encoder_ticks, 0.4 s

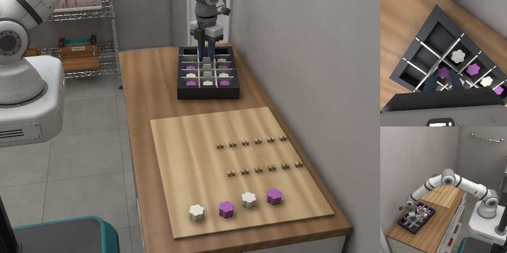R joints -24 54 80 -1 46 -9, 641 262 49, 0 -1 -100, 56 -83 1, 31. Torso joints 544. Base. Camera 325 -1080 723, 15 80 -57, 98 -19 -1
1770,2657,2962,2042,2573,1944,31,544,0,0,2048

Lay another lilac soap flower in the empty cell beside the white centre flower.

1770,2657,2960,2041,2575,1944,46,544,0,0,2048
